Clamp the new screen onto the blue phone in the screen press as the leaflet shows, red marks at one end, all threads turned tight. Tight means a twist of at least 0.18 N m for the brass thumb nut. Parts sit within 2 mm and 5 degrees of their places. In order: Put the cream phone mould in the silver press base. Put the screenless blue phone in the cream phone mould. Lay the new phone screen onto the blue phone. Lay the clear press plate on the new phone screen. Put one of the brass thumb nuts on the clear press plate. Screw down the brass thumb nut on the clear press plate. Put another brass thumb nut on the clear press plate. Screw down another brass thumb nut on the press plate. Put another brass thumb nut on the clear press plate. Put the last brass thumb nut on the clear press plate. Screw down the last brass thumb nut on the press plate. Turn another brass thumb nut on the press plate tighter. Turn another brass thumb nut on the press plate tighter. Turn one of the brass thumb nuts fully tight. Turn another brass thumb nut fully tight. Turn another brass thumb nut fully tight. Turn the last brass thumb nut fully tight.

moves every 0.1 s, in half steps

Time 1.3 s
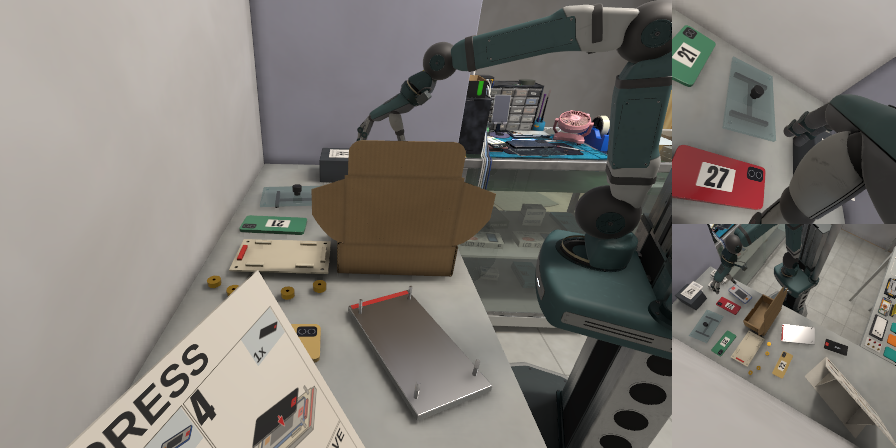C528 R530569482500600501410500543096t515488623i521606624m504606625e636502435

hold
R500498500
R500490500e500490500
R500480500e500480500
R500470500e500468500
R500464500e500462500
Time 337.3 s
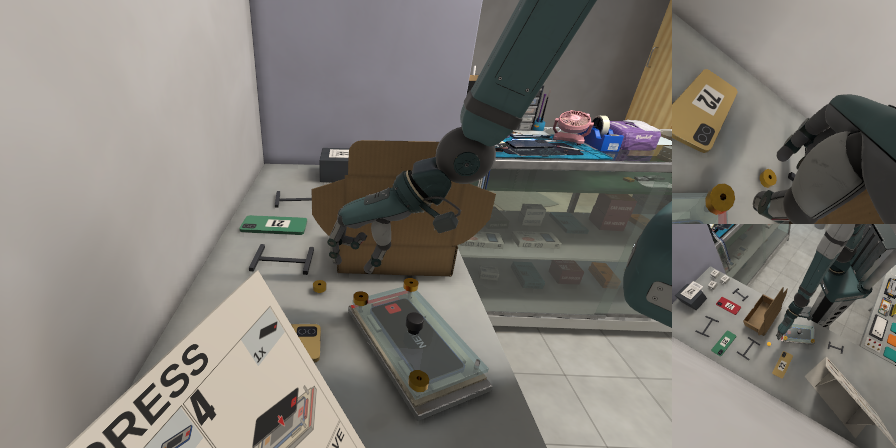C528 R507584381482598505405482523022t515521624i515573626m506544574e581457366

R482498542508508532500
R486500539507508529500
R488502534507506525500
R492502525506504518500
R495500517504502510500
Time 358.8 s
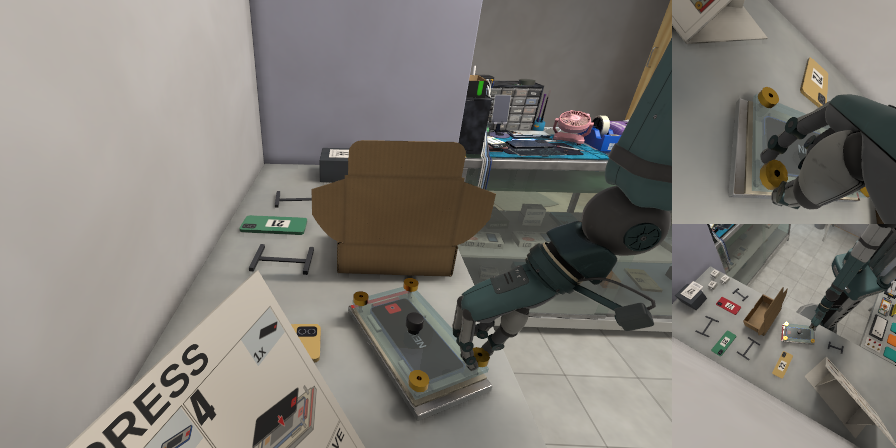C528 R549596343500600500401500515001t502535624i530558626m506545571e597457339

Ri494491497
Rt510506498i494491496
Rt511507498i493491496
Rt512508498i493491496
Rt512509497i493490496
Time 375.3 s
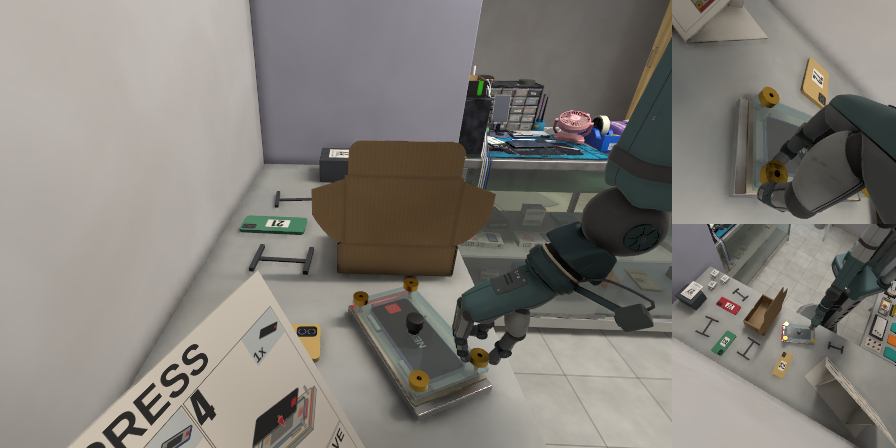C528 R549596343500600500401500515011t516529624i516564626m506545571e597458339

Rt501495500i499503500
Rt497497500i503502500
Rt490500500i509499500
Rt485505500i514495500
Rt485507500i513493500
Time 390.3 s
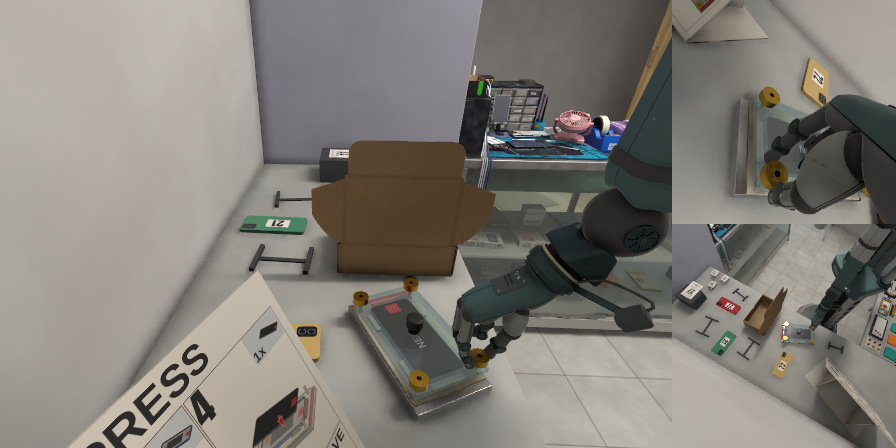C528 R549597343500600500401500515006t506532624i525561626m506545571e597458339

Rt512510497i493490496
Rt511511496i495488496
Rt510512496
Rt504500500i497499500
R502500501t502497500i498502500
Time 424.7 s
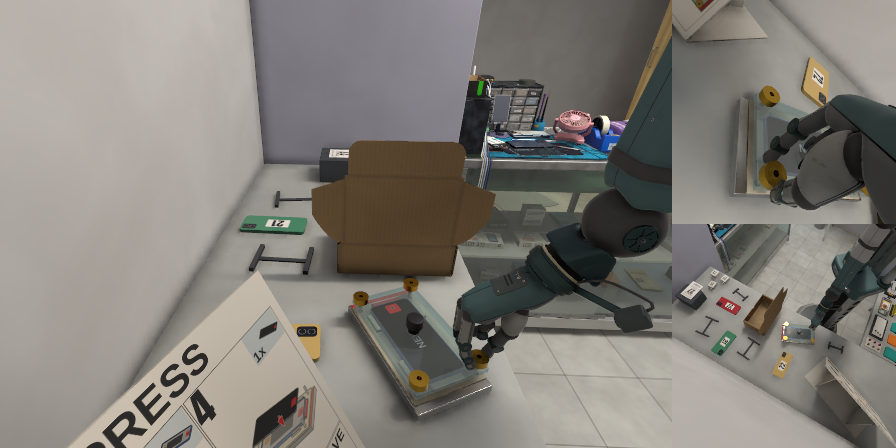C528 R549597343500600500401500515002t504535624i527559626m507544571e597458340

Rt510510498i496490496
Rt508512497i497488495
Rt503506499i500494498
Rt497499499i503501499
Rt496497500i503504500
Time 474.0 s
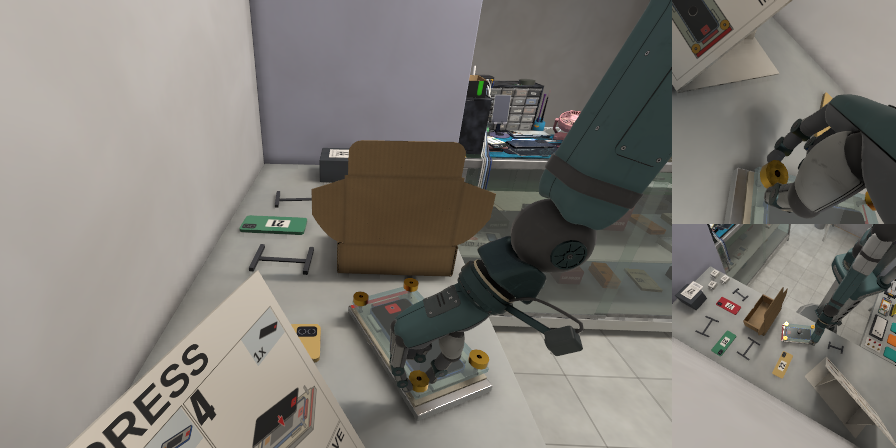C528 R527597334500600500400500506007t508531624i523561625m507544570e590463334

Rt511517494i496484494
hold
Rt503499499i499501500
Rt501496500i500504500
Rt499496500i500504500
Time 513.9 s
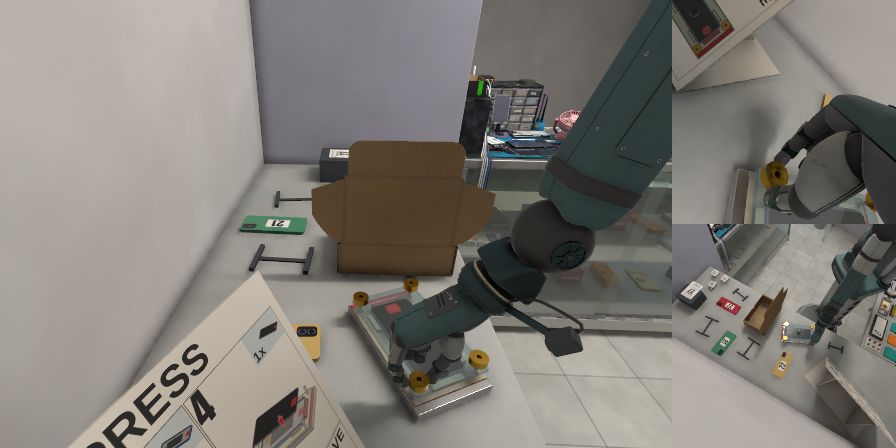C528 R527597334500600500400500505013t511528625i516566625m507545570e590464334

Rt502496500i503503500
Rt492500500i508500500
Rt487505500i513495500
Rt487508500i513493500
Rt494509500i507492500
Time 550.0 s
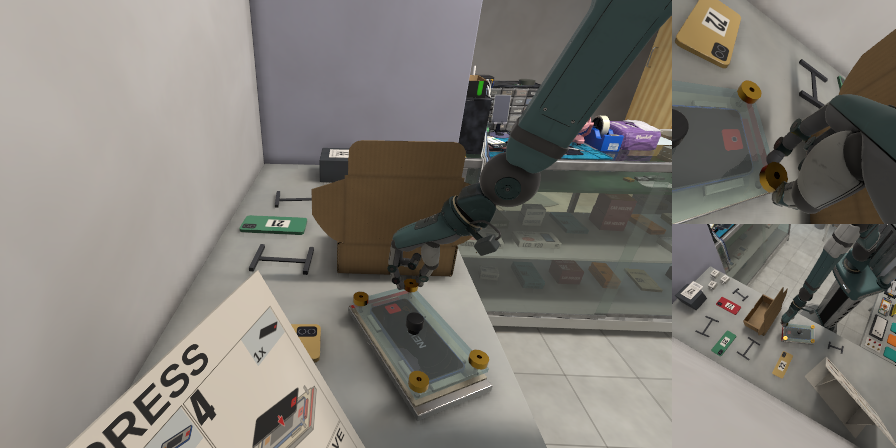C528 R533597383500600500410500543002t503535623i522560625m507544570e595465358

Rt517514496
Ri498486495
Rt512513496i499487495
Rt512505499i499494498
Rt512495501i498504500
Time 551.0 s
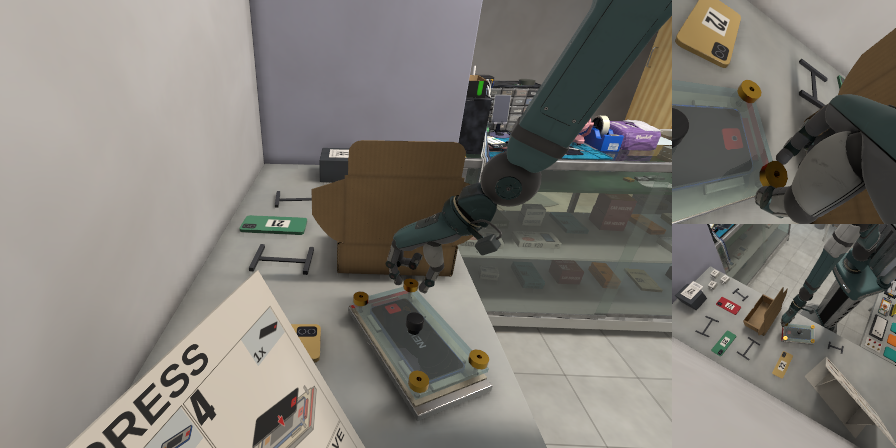C528 R533597383500600500410500543016t515525624i515569625m507544570e595465358

Rt500501500i499500500
Rt500500501i499500500m499500503
Rm499500502
Rt500503500i500498500m500500504
Rt500506500i500496501
Rt500507499m500500502
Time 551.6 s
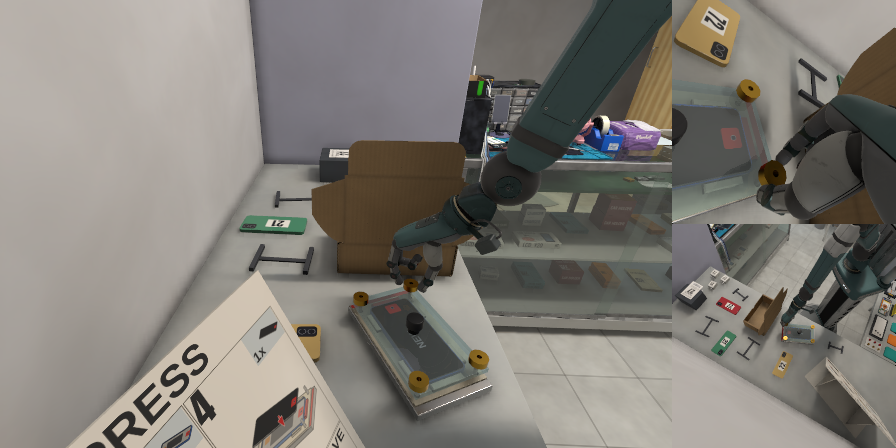C528 R533597383500600500410500543012t515528625i515567626m507543574e595465358

Rt500501500i501495500
Ri501493500
Rt500503499i500496499
Rt501510497i501491497m500500499
Rt501514496i501489496m500500497
Rt501509498i501493498
Rm500500497
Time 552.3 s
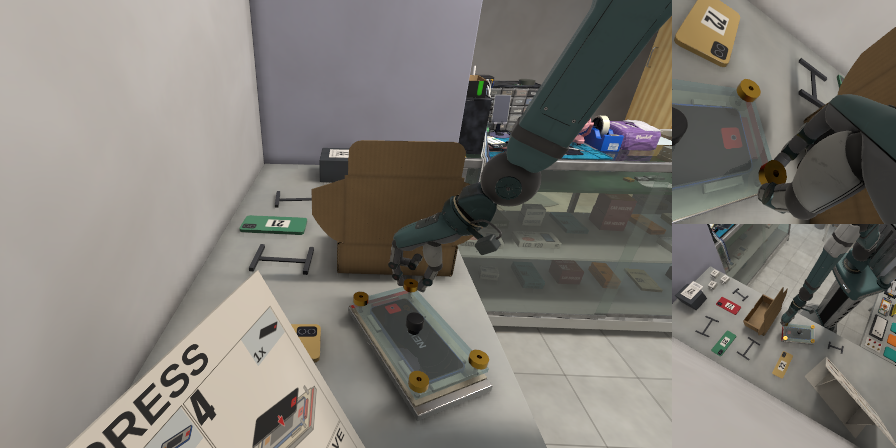C528 R533597383500600500410500543010t515529624i515564625m506544572e595465358

Rm500500497
Rm500500497
hold
Rm500500497
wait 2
Rm500500497
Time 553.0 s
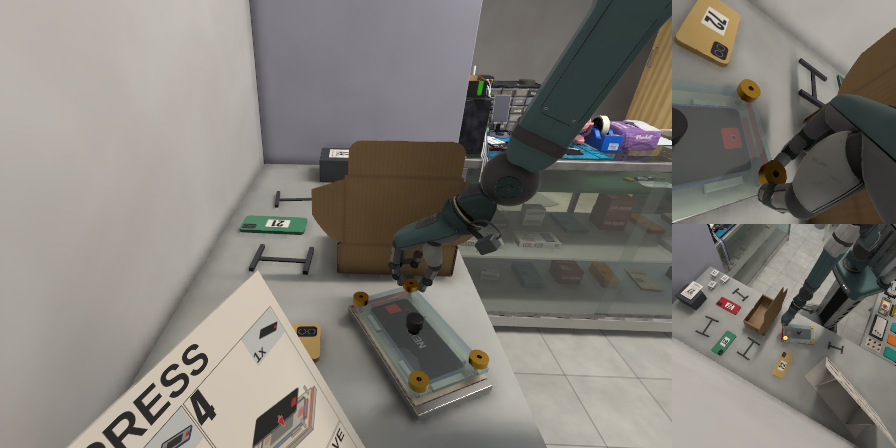C528 R533597383500600500410500543010t515529624i515564625m507544567e595465358

hold
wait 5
Rt501511497i502489497m500500501
Rt500498500i500502500m500500502
Rt499495500i501505500m500500503
Rt494496500i505504500m500500503
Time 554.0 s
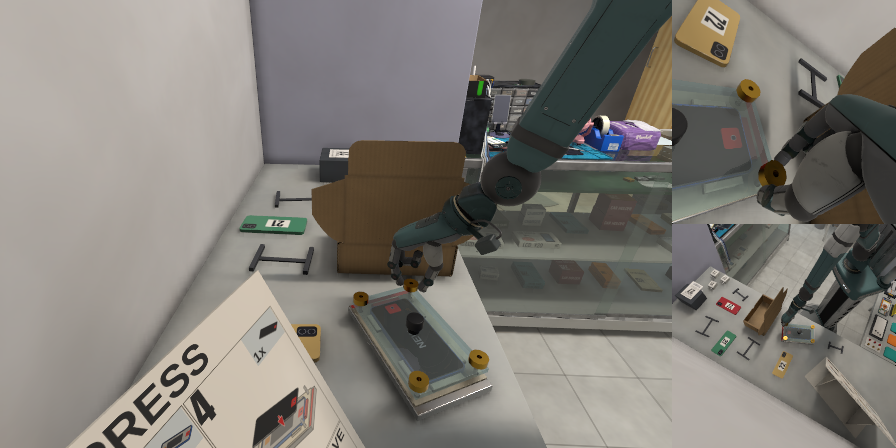C528 R533597383500600500410500543014t514526624i516567625m507544566e595465358

Rt489500500i511500500m500500503
Rt486506500i514495500
Rt489508500i511492500m500500502
Rt497510500i503491499
Rt506513499i495487497
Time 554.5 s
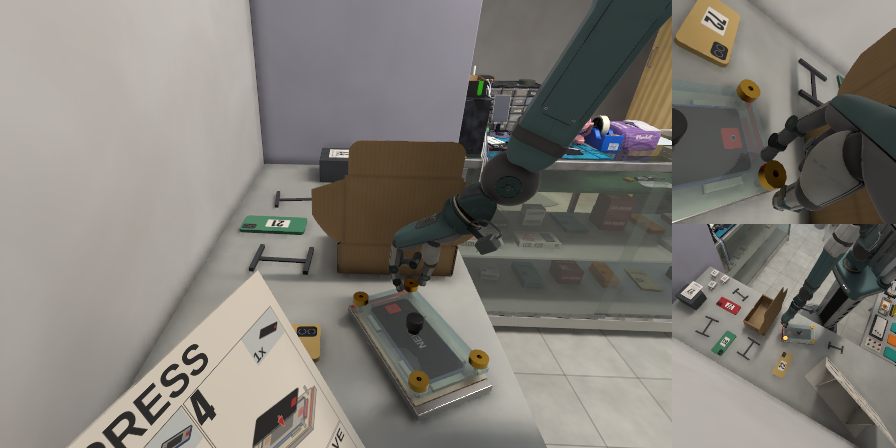C528 R533597383500600500410500543003t500534625i530559625m507544569e595465358

Rt512516498i492484495m500500501
Rt513509499i493488496
Rt513508499
Rt514509498m500500501
Ri494488495
Rt515511496i494488494
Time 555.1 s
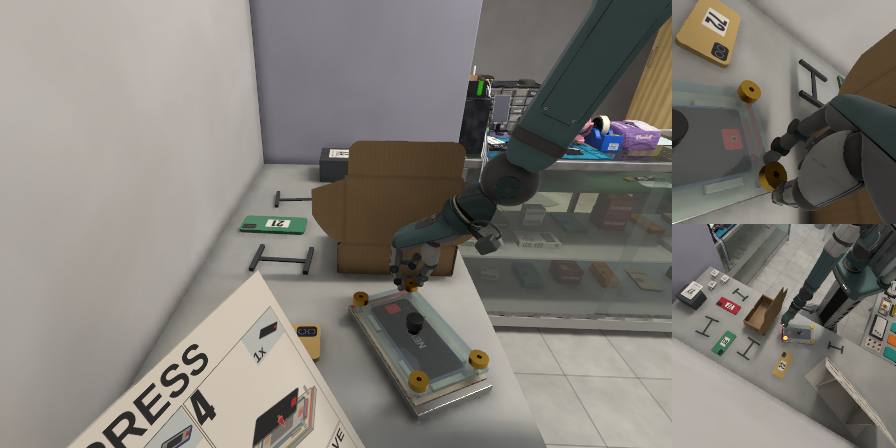C528 R533597383500600500410500543001t502535624i526559626m507543571e595465358

Rt516511496i493488494
Rt517512496
Ri495487495
Rt517514496
Rt510495501i496503500
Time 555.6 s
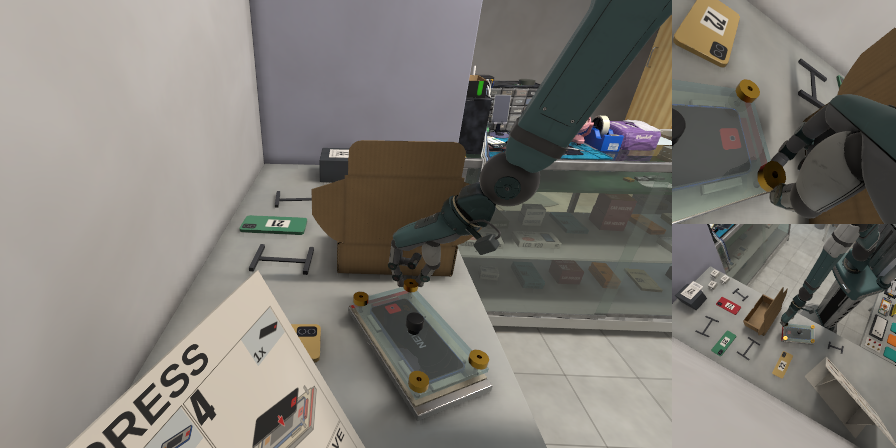C528 R533597384500600500410500543004t505533623i517561625m507544571e595465358

Rt510492501i497506500
Rt510491501i498507500
Rt503496500i503504500
Rt492500500i509500500
Rt486505500i513496500
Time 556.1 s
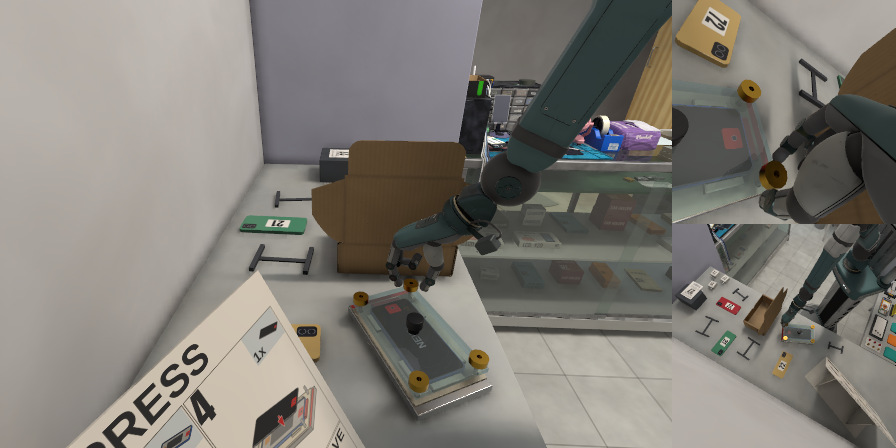C528 R533597383500600500410500543015t509525624i521567625m507544571e595465358

Rt486508500i513493500
Rt494509500i507492500
Rt504512500i499489498
Rt511515499i492485496
Rt512515498i492485495
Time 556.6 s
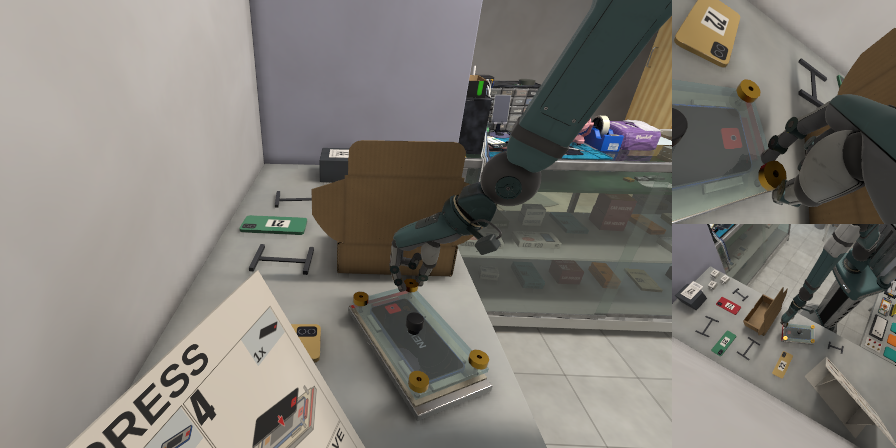C528 R533597383500600500410500543000t502536624i529558625m507544571e595465358

Rt513508499i494488496
Ri494489495
Rt514509498
Rt514510497i493488495
Rt515511496i493488495
Rt516512496
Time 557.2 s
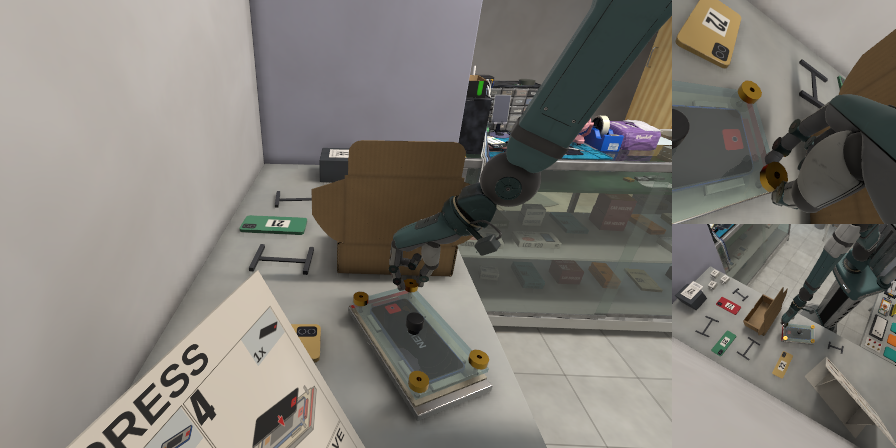C528 R533597383500600500410500543002t502534624i523559626m507544571e595465358

Rt517513496i495487495
hold
Rt516514496i498486495
Rt510508498i499491497
Rt510497500i499501499
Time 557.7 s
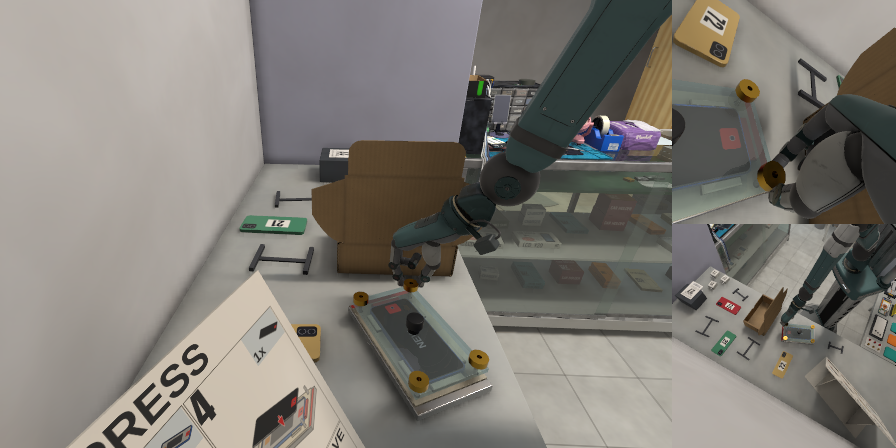C528 R533597384500600500410500543004t505533623i516561625m507544571e595465358

Rt509491501i499508500
hold
hold
hold
hold
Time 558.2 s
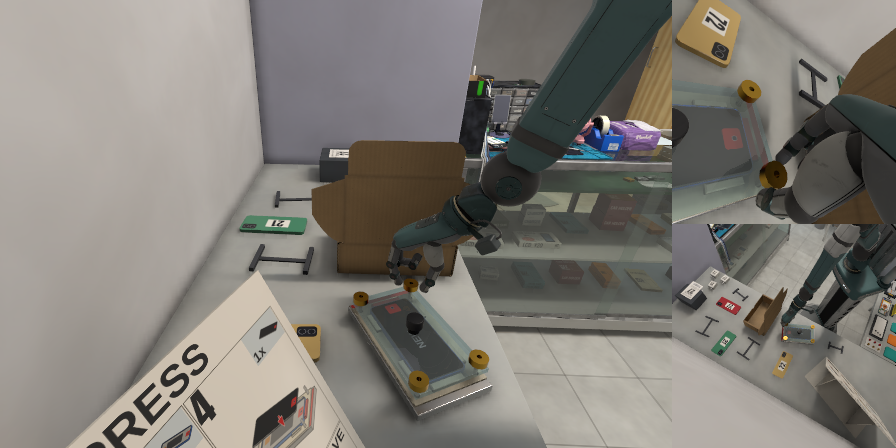C528 R533597383500600500410500543017t514524624i515569625m507544571e595465358

hold
Rt501500500m500500502
Rt501501500
Rm500500502
Rt500505500i500495500m500500502
hold
Rt500504500i500495500
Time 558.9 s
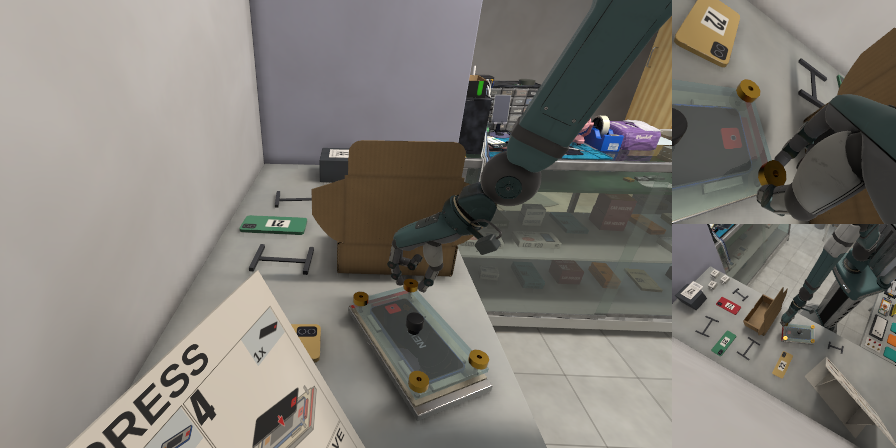C528 R533597383500600500410500543012t515527624i515566626m507543574e595465358

Rt500501500i500494500
Ri500498500
Rt501506499i501494498m500500499
Rt501512497i502489496m500500497
Rt502516496i503485495
Rm500500497
Rt501516495i502485495m500500497
Rm500500497
Rm500500497
Rm500500497
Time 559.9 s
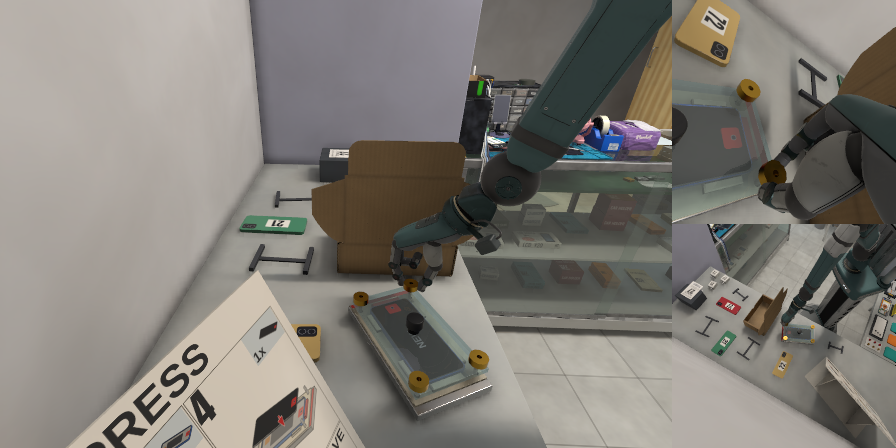C528 R533597383500600500410500543009t515529624i515563625m507544568e595465358

hold
Rt502515496m500500497
hold
Rm500500497
hold
hold
Rm500501499
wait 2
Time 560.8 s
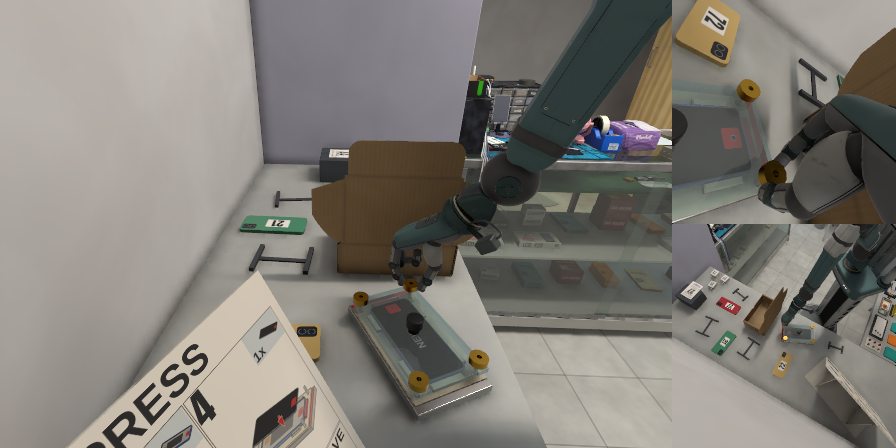C528 R533597383500600500410500543009t515529624i515563625m507544563e595465358

hold
Rt501508498i502492498m500500501
Rt500496500i500504500m500500502
Rt498495500i501505500m500499503
Rt493497500i506503500m500499503
Rt488502500i512498500m500500503
Rt486506500i513494500
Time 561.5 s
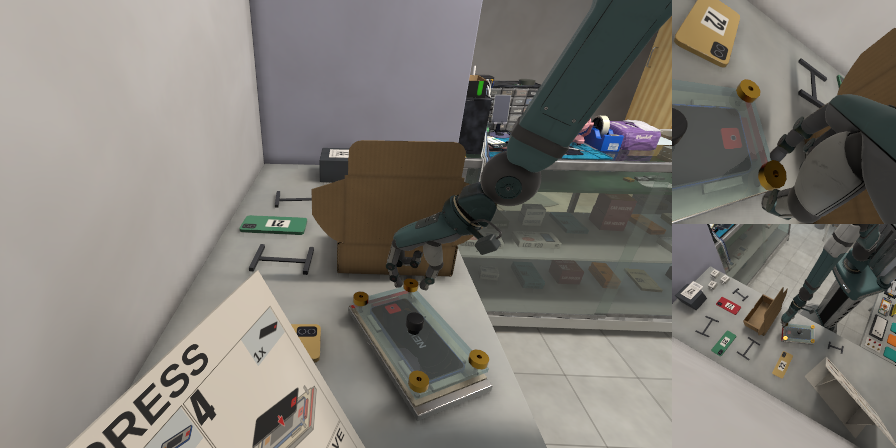C528 R533597383500600500410500543013t506526624i524566625m507544567e595465358

Rt490508500i509492500m500500502
Rt499510500i501490499
Rt509514498i495486496
Rt513516497i492484494m500500501
Rt514509499i493488496
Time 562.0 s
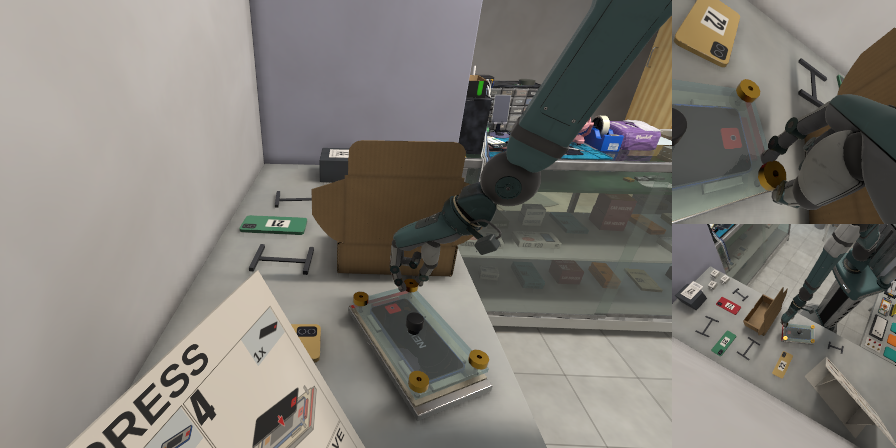C528 R533597383500600500410500543000t503536624i529557625m507544569e595465358

Rt513509499
Rt513509498i493488495
Rt514510497i493487494
Rt515511496
Rt516512496i495487494
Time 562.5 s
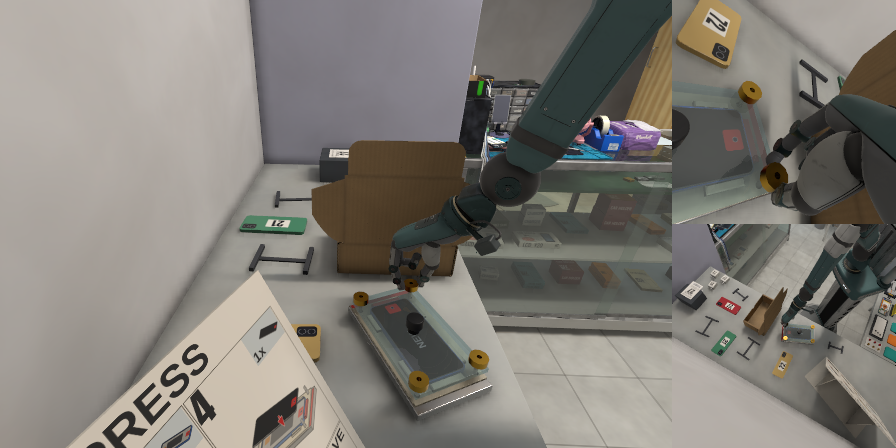C528 R533597383500600500410500543003t503533623i523559625m507544569e595465358

Rt516514496i495486494m500500501
Rt517514496
hold
Rt512496501i497502500
Rt509493501i498506500
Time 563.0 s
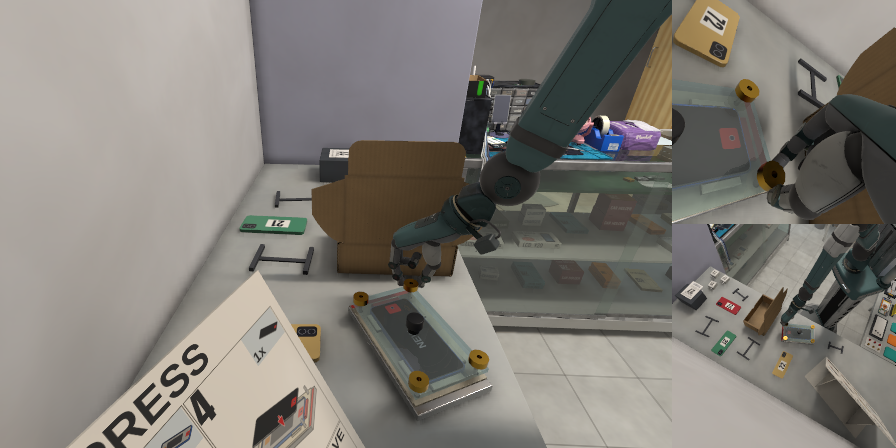C528 R533597384500600500410500543008t508530624i516563625m507544570e595465358

Rt508493501i499506500
Rt501497500i504503500
Rt491501500i510499500
Rt486505500i513495500
Rt487507500i511493500
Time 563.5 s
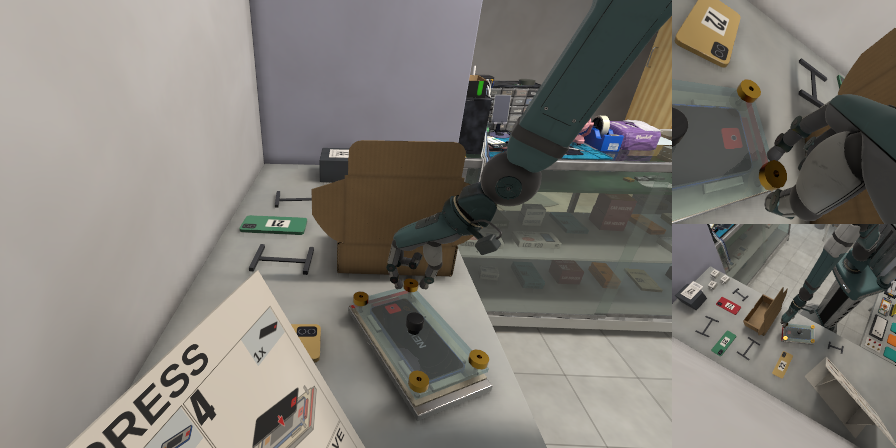C528 R533597383500600500410500543011t503528625i527564626m507544570e595465358

Rt496509500i505492499
Rt505513499i497488497
Rt512516498i492484495
Rt514510499i493487496
Ri494488496
Rt513509498i494488495
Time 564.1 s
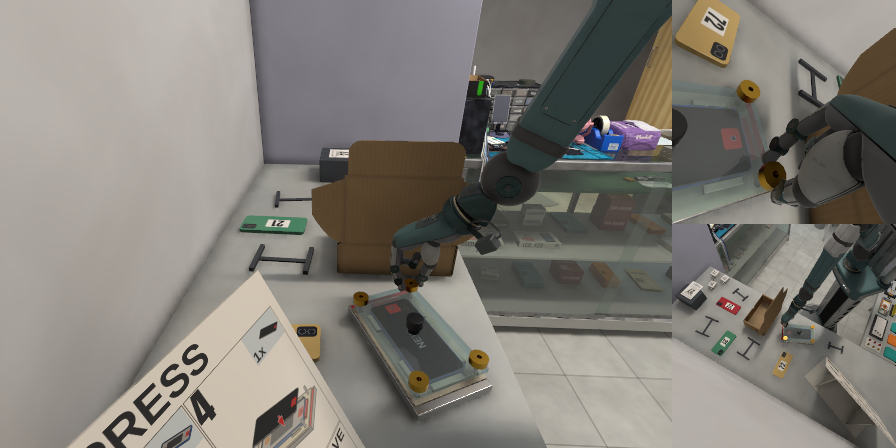C528 R533597383500600500410500543001t503535625i528558626m507544570e595465358

Rt514510497
Rt514511496i493487494
Rt515512496
Rt516513496i494487494
Rt516514495
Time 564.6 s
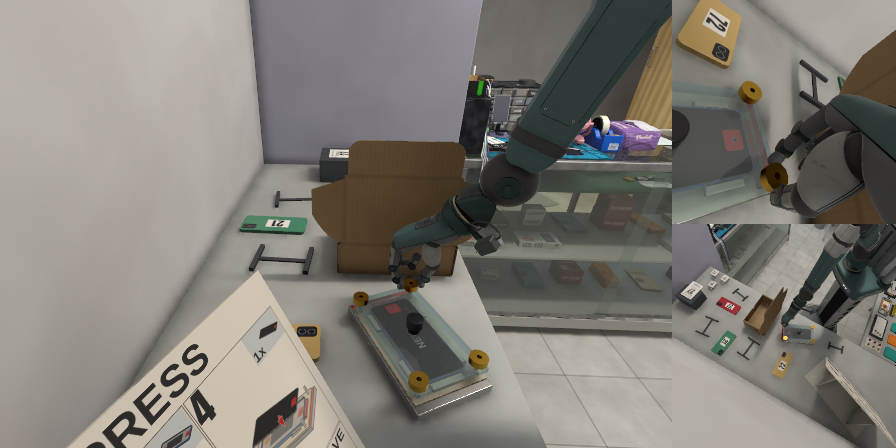C528 R533597383500600500410500543004t503533623i521560626m507544570e595465358

Rt516515495
Rt512515496i498485494
Rt512508499i498492497
Rt510497500i498502499
Rt509493501i499506500
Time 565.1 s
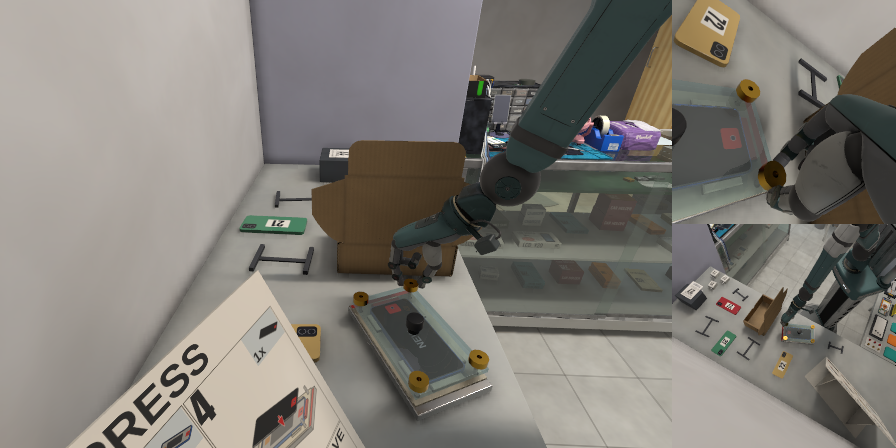C528 R533597383500600500410500543009t508529623i516563625m507544570e595465358

hold
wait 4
Ri500501500m499500502
hold
Rt500498500i500504500m499500502
R501482498t500497500i500504500m500500502
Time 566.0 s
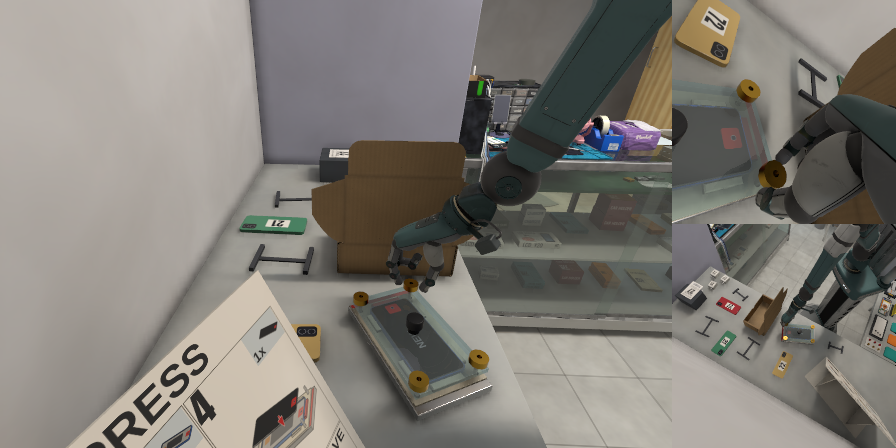C528 R533597383500600500410500543017t515525624i515569625m506544572e595465358

R501456494m500500502
R506450471500494500500m500500502
R513464440500488500500
R521484419500484500500
R525494412500482500500
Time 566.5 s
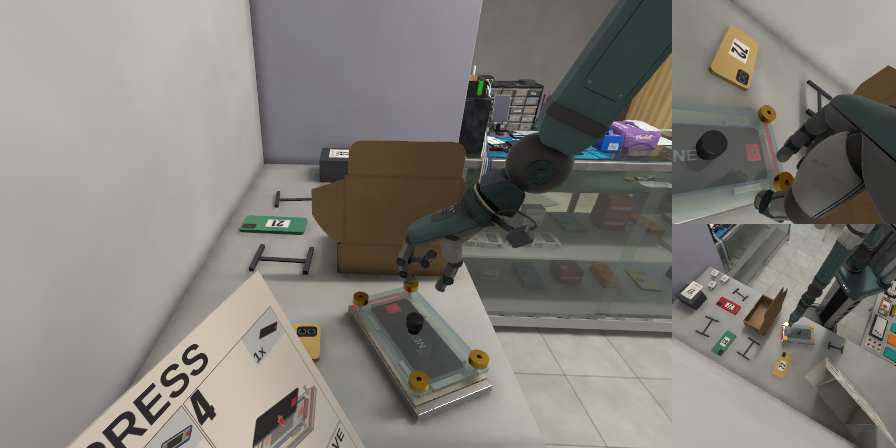C528 R536588373500600500407500537021t515522624i515572625m506544574e601457351

R529500410498482499500
R533500412498482499500
R537500413500482500500
R541502415500482500500
R537516429498484499500
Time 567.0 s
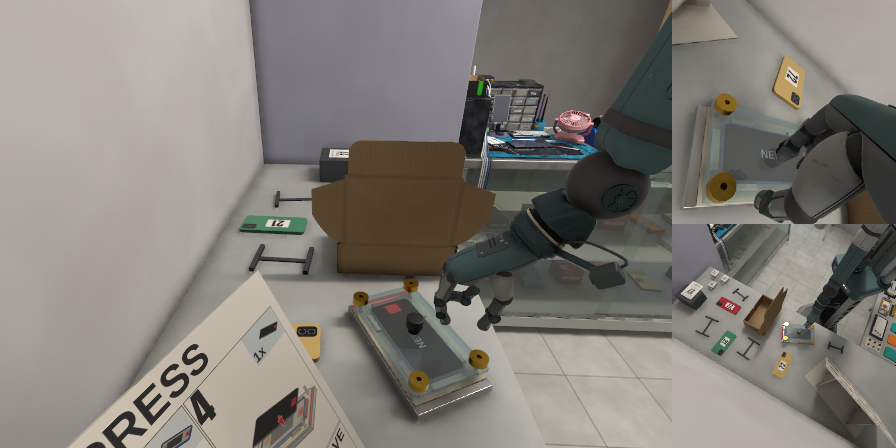C528 R546588349500600501402499520021t515522624i515572625m506544574e604453342

R529536445498488499500
R516544466
R507538485
R500522496
hold
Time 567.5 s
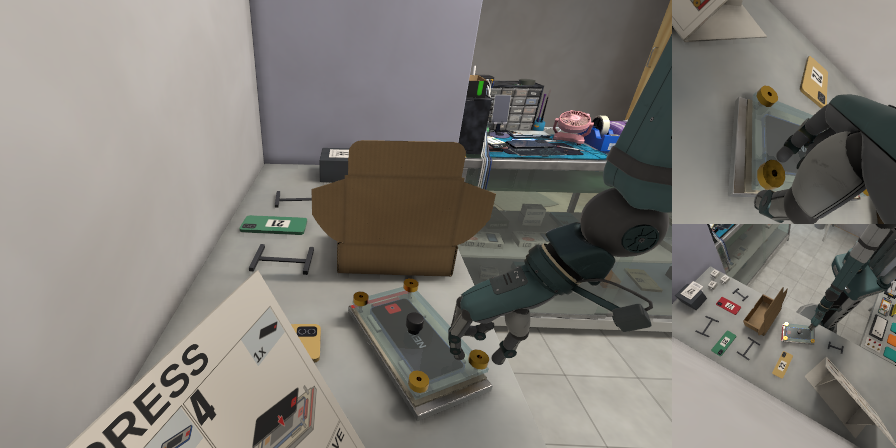C528 R549597344500600500401500516021t515522624i515572625m506544574e597458340

R501502498
hold
Rt501502500i500498500
Rt501505500i500496500
hold
Rt500504500i500496500
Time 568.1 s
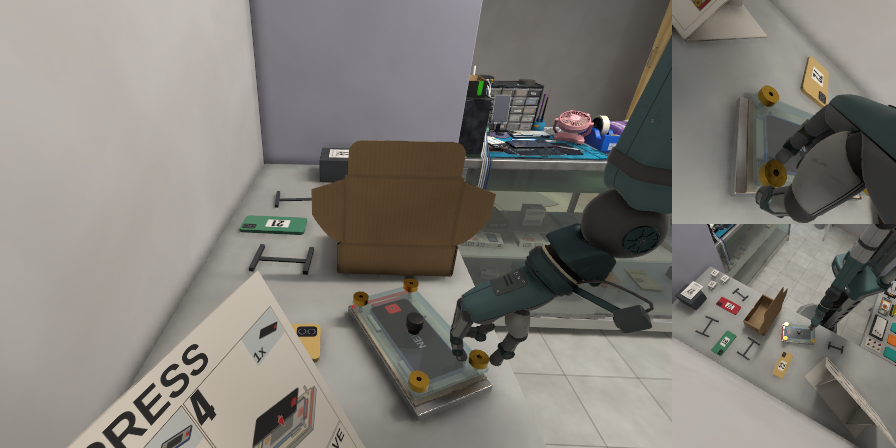C528 R549597343500600500401500516015t516526624i515569625m506544574e597458340

Rt500503500i500496500
Rt500503500i500496500
Rt500503500i500496500
Rt500501500i500498500
Rt500506498i501493498m500500498
Rt501512496i502487496m500500497
Rt501515496i502485495m500500497
Rt501515496m500500497
Rm500500497
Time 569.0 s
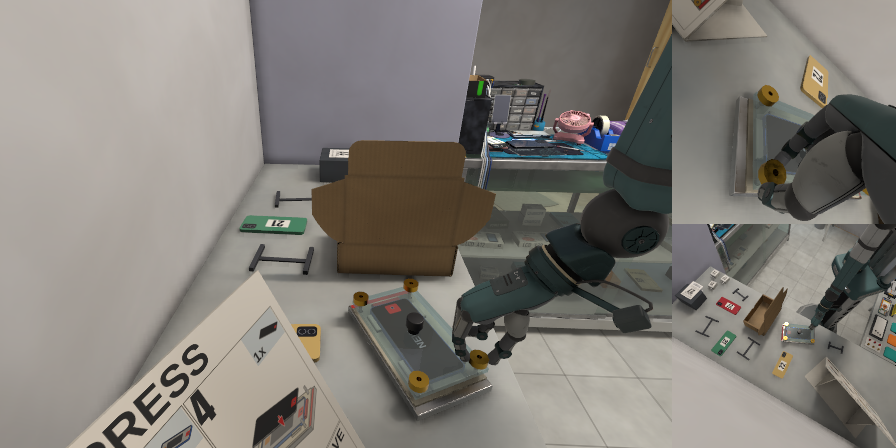C528 R549597343500600500401500516010t515529624i516564625m506544570e597458340

Rt501511497i501489497m500500497
Rm500500497
Rt501508498i501492498m500500497
Rt501505499i501494499m500500497
Rm500500497
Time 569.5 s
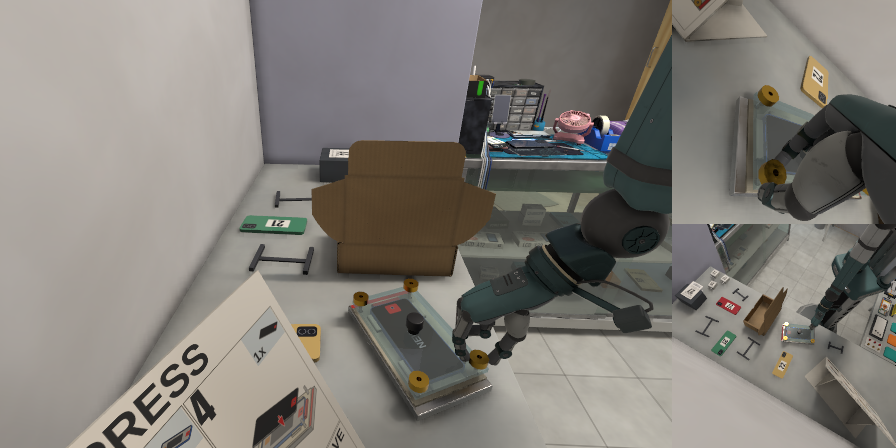C528 R549597343500600500401500516011t515529624i515565625m506544566e597458340

hold
Rm500501498
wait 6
Rt501513497i502488497m500500501
Rt500499500i500501500m500500502
Rt499495500i500505500m500500503
Rt495496500i505504500m500500503
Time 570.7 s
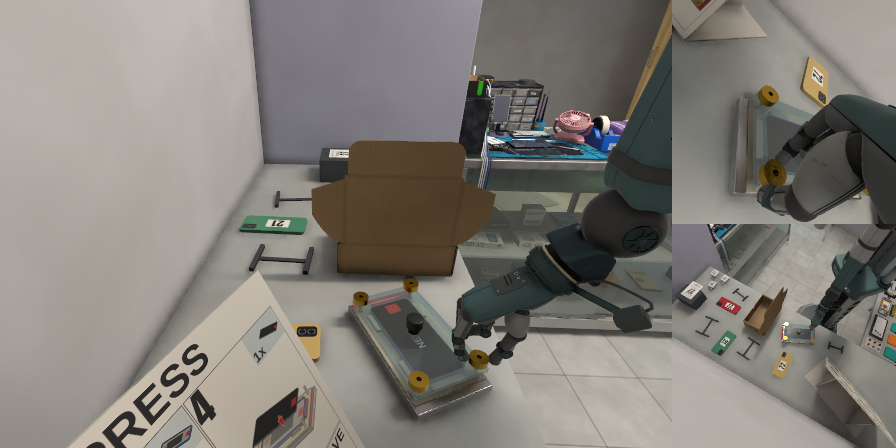C528 R549597343500600500401500516015t515526624i515568625m506545565e597458340

Rt489500500i511500500
Rt485505500i514495500m500500502
Rt487507500i512493500
Rt496509500i505491499m500500502
Rt506513499i497487497
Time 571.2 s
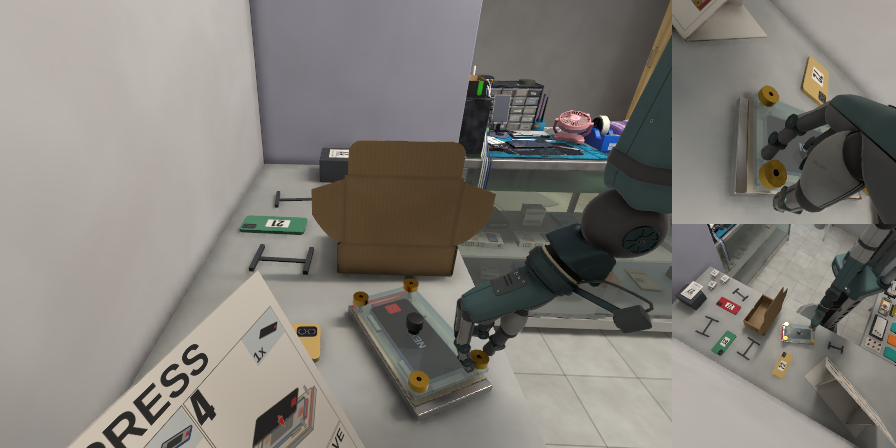C528 R549597343500600500401500516007t499531624i531562625m506545568e597458340

Rt512516498i492484495
Rt513510499i492488496
Rt513508499m500500501
Rt513508498
Rt514509497i493488495
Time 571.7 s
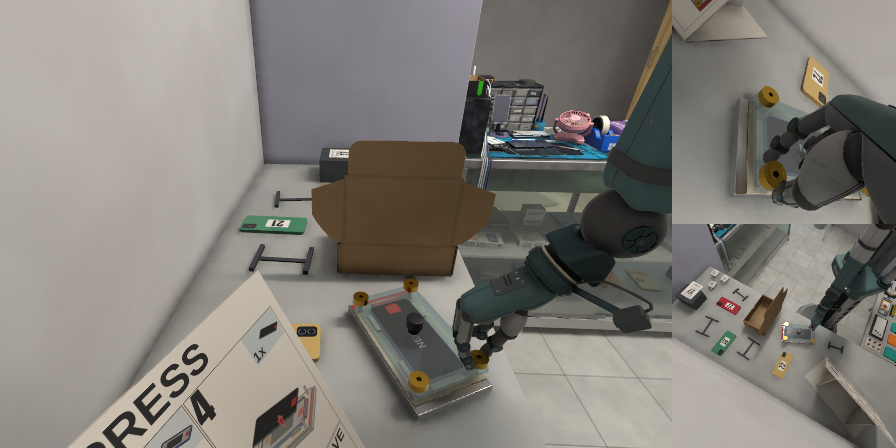C528 R549597343500600500401500516002t502535624i527560625m506545569e597458340

Rt515510497
R502500501t516511496i494488494
Ri495487495
Rt516512496i495487495
R503498499500500500500t517513496
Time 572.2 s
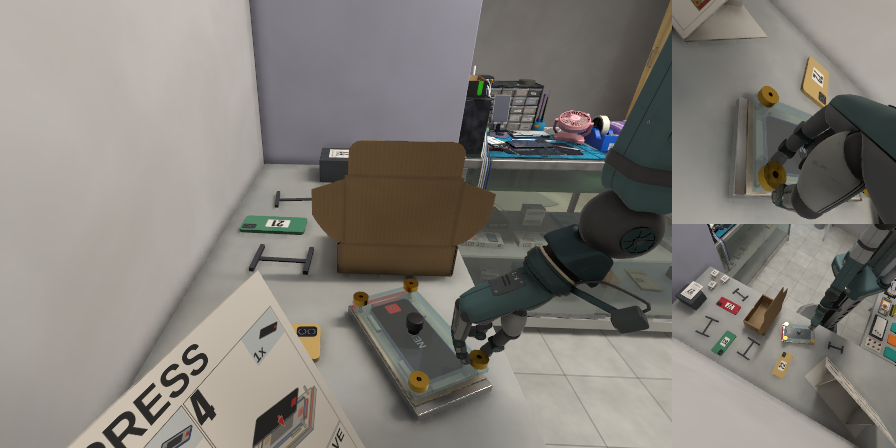C528 R549597343500600500401500516004t503534622i518562625m506545570e596458340

Rt512494501i496503500
Rt512492501i498506500
Rt512492501i499508500
Rt501496500i502504500
Rt492499500i508501500
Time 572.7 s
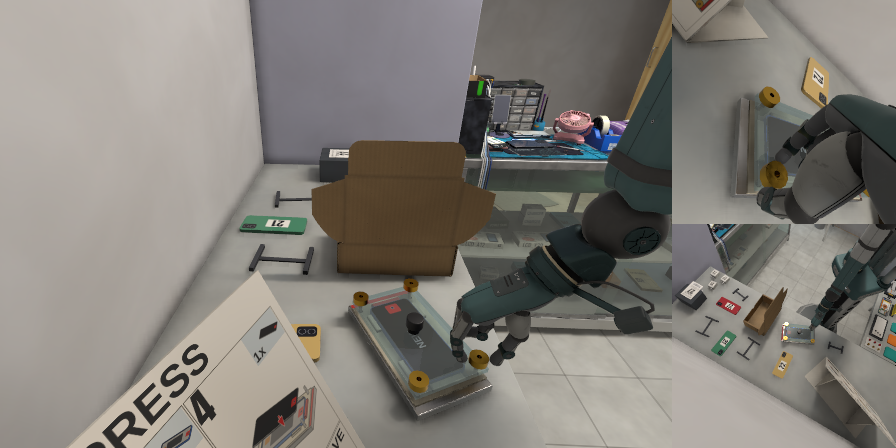C528 R549597343500600500401500515017t514525623i516569625m506545570e597458339

R501500503t486504500i513496500
Rt486507500i514493500
Rt492509501i508492500
Rt502512500i500489498
Rt510515499i493485496
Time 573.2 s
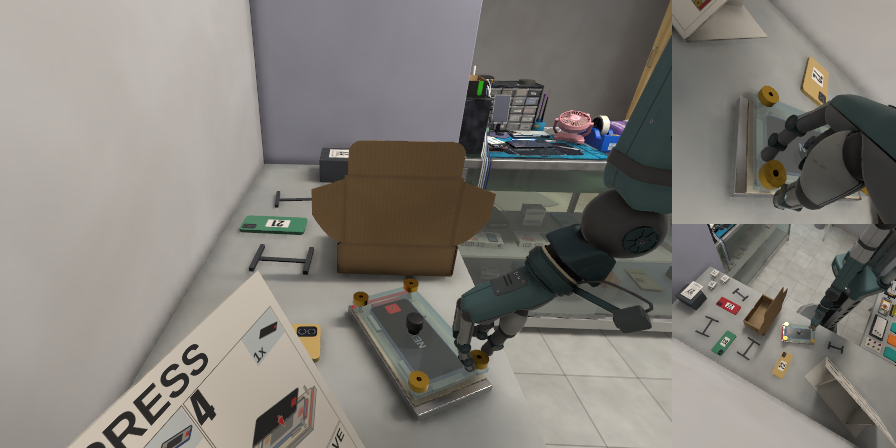C528 R549597343500600500401500516001t501535624i530559625m506545570e597458340

Rt513516497i492484495
Rt513508499i493489496
hold
Rt514508498i493489495
Rt514510497i493488495
Rt516510496
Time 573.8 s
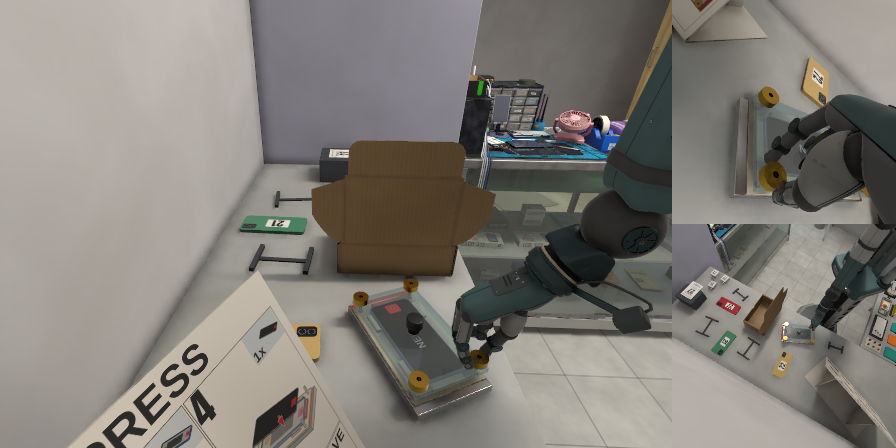C528 R549597343500600500401500516002t502535623i525560625m506545570e596458340

Rt516511496i494488495
Rt516512496
Rt516512496i496487495
hold
Rt512507498i499491497
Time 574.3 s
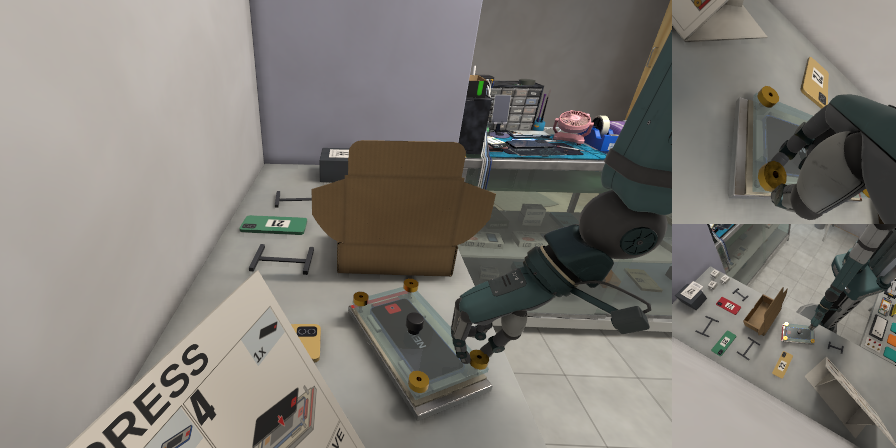C528 R549597343500600500401500515004t504534622i517561625m506545570e596459340

Rt512497501i499501499
Rt512491502i499508500
hold
hold
hold
